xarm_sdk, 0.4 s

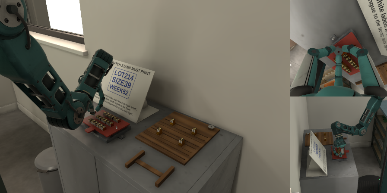R 350 306 961, 0 0 -100, 58 -81 0, 21, tips 0 -19 152, 16 9 153, -17 10 152. Base. Camera 89 -520 1426, 49 76 -43, 84 -54 0
arm.set_servo_cartesian([350.4, 305.6, 961.4, 180.0, 0.1, 35.5])
arm.set_gripper_position(123)
arm.move_thumb(0.0, -18.7, 152.2)
arm.move_index(16.4, 9.5, 152.9)
arm.move_middle(-16.9, 9.7, 152.0)
base.move(0.0, 0.0, 0.0)

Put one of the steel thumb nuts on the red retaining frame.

arm.set_servo_cartesian([350.5, 305.6, 953.5, 180.0, 0.1, 35.4])
arm.set_gripper_position(38)
arm.move_thumb(0.0, -14.6, 150.4)
arm.move_index(10.6, 5.3, 150.2)
arm.move_middle(-12.6, 6.6, 150.1)
base.move(-0.2, 0.0, 0.0)
